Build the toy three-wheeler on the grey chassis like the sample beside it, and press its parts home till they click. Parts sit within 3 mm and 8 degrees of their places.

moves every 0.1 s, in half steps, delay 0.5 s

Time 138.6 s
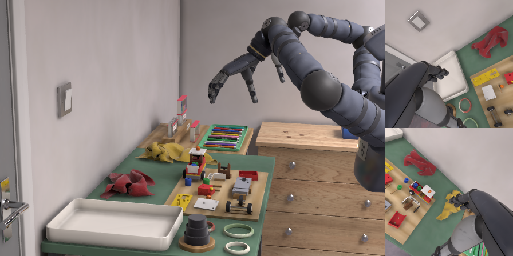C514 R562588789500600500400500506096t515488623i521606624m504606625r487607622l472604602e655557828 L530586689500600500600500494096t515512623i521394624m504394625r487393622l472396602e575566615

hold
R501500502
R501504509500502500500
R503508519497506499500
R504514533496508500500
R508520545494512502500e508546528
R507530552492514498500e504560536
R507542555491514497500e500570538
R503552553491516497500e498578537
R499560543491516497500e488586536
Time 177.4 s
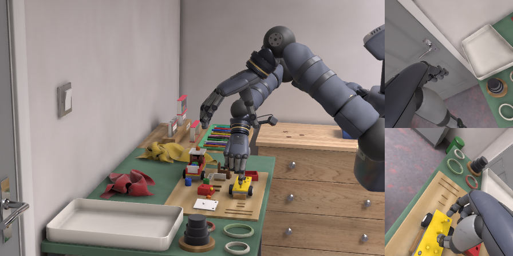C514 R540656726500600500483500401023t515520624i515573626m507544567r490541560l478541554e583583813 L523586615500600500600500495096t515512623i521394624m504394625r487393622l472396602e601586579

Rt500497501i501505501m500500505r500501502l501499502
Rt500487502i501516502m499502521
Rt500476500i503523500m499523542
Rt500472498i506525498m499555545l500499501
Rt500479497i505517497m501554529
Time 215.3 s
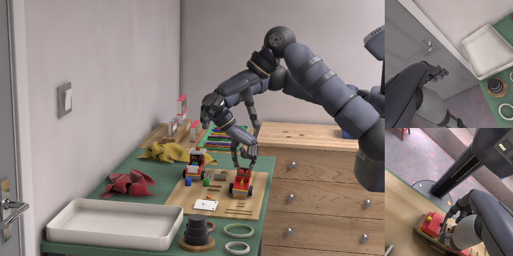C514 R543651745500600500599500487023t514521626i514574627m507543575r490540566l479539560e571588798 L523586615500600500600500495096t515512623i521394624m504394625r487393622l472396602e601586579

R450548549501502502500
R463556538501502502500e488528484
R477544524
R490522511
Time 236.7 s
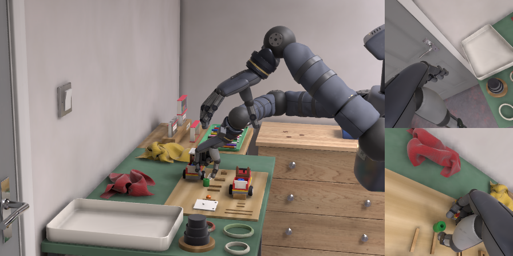C514 R513661748500600500409500543018t515524625i515570625m506544574r490540566l478539560e575613808 L523586615500600500600500495096t515512623i521394624m504394625r487393622l472396602e602585579

R501512502t500505500i500494500
R500504500t500505500i500494500
Rt500504500i500494500
Rt500505500i501494500
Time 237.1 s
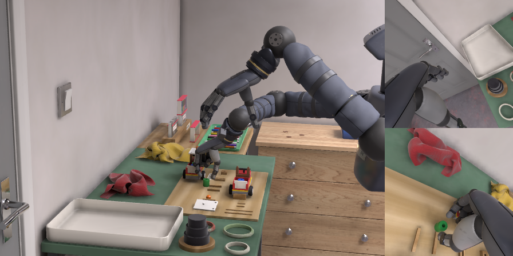C514 R513662748500600500409500542018t515524625i515570625m506544574r490540566l478539560e575614808 L523586615500600500600500495096t515512623i521394624m504394625r487393622l472396602e602585579

Rt501504499i501495499m500500499r500500499l501500499
Rt501507497i501493497m500500497r500500497l501500497
hold
R500498500t500510498i501491498m500500497r500500497l501500497
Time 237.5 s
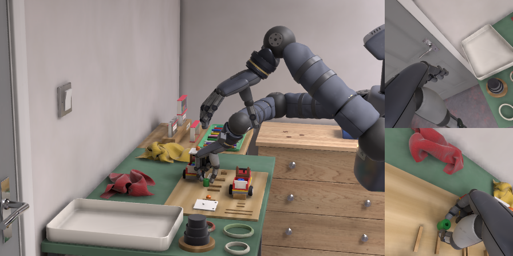C514 R513665748500600500410500543009t515530625i515564626m506544574r490540566l478539560e575615808 L523586615500600500600500495096t515512623i521394624m504394625r487393622l472396602e602585579

R502488499m500500497r500500497l500500497
R507470496
R522438486498494501500t501509498m500500497r500500497l500501498
R539412475498490501500
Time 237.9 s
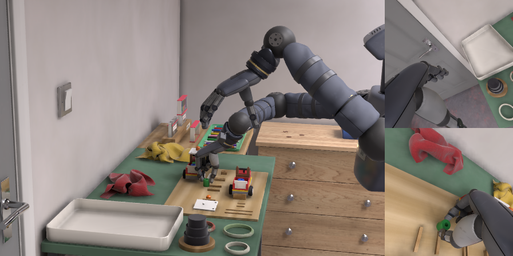C514 R513665748500600500409500543008t515530625i516562626m506544573r490540565l479539559e575615808 L523586615500600500600500495096t515512623i521394624m504394625r487393622l472396602e602585579

R556400464500486500500m500500497r500501498l500501499
R567404457502482499500
R570430453502480499500
R568462454499480498500m500500499r499501499l500501499
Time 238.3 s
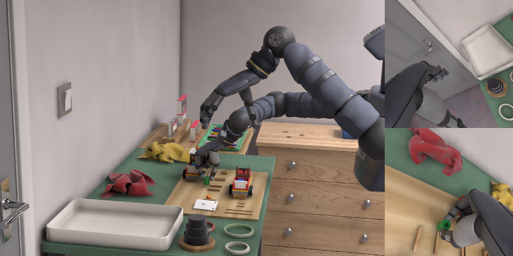C514 R513662748500600500409500543007t515531625i515562626m506544570r490540561l479539555e575614808 L523586615500600500600500495096t515512623i521394624m504394625r487393622l472396602e602585579

R564498459499482498500
R554524465500486500500e495498492
R535552477500490500500e498502497
R516568488
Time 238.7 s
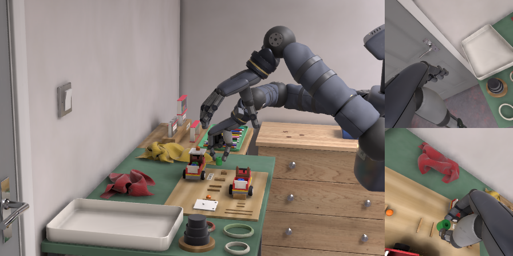C514 R524642740499600500406499533007t515531625i515562626m506544567r491541559l479540554e575604808 L523586615500600500600500495096t515512623i521394624m504394625r487393622l472396602e602585579

R505558497
R502534499
R500514500
hold
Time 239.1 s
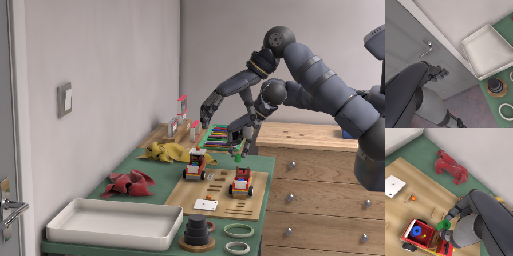C514 R538640731499600500402499520007t515531625i515562626m506545566r490542558l478541553e574602806 L523586615500600500600500495096t515512623i521394624m504394625r487393622l472396602e602585579

hold
hold
R501502502
R504502502
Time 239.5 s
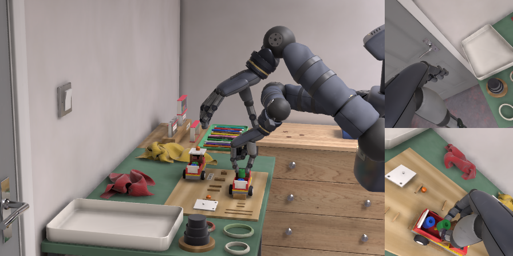C514 R540651730500600500402500518007t515531625i515562626m506545566r490542558l478541553e573606806 L523586615500600500600500495096t515512623i521394624m504394625r487393622l472396602e602586579

R503504501
R502504499
R502506499
R500506500
R500504500
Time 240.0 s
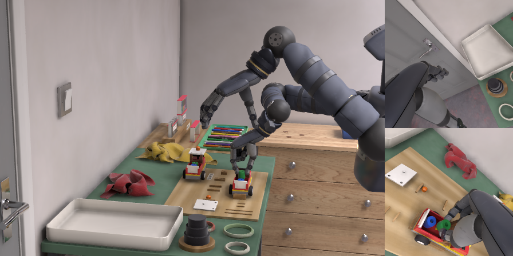C514 R540652730500600500402500518007t515531625i515562626m506545566r490542558l478541553e573606806 L523586615500600500600500494096t515512623i521394624m504394625r487393622l472396602e602586579

hold
hold
hold
R500502500
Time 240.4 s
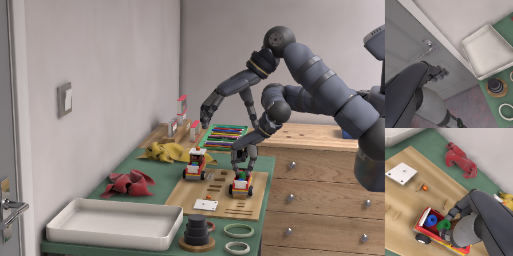C514 R541653730500600500402500518007t515531625i515562626m506545566r490542558l478541553e574607806 L523586615500600500600500495096t515512623i521394624m504394625r487393622l472396602e602586579

R500506500
R501508502
R501508502
R500508500
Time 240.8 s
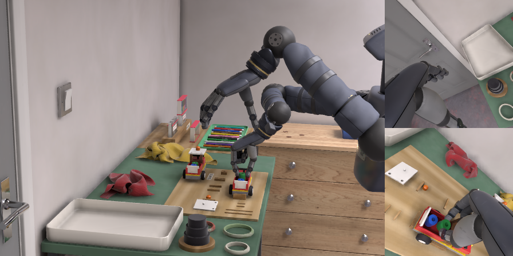C514 R541653730500600500402500518007t515531625i515562626m506545566r490542558l478541553e574607806 L523586615500600500600500495096t515512623i521394624m504394625r487393622l472396602e602586579

R502506499
R502504499
hold
hold
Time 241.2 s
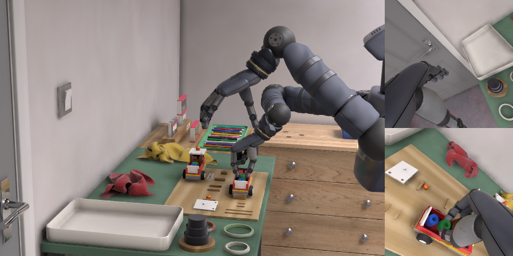C514 R541654730499600500402500518007t515531625i515562626m506545566r490542558l478541553e574607806 L523586615500600500600500495096t515512623i521394624m504394625r487393622l472396602e602586579

Rt501506499i501492498
Rt500502499i500497499
Rt500499500i500501500
Rt500497500i500502500
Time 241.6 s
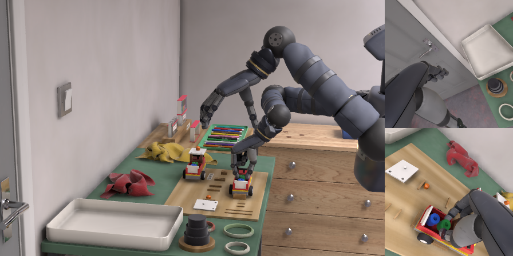C514 R541656730499600500402499518007t515532625i515562626m506545566r490542558l478541553e574608806 L523586615500600500600500495096t515512623i521394624m504394625r487393622l472396602e602586579

Rt500496500i500503500
Rt500494500i499504499
Rt500493500i499505499m500500502r500499503l500499502
Rt500492500m500501504r500499504l500498503
R500498500t500492501i500504500m500499506r500500504l500499502
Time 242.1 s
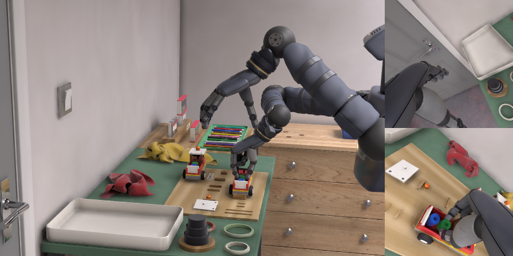C514 R541656730500600500402500518008t515531625i515564627m506545566r490542558l478541553e574608806 L523586615500600500600500495096t515512623i521394624m504394625r487393622l472396602e602586579

R498486501t500491501m500499505r500500504l500500502
R493472497502498499500t500495501i500501500m500499505r500500504l501500504
R472462487500496500500t500506499i500494499m500500501r500500502l501500503
R450464475500494500500t501509499i501492499m500500497r500500498l501500499
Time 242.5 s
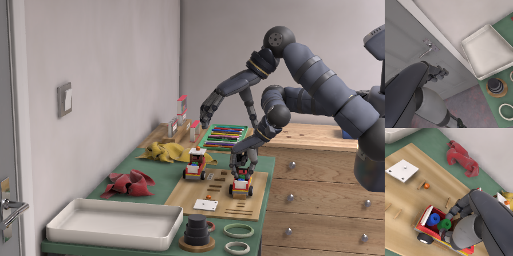C514 R541656730500600500402500518010t515530623i515565625m506544567r490541560l478540554e574608806 L523586615500600500600500495096t515512623i521394624m504394625r487393622l472396602e602586579

R432492465500490500500t500502500i500499500m500500501r500500501l500500501
R421524458500488500500i500503501
R418556458500490500500m500500502
R424570463498490501500m500500501
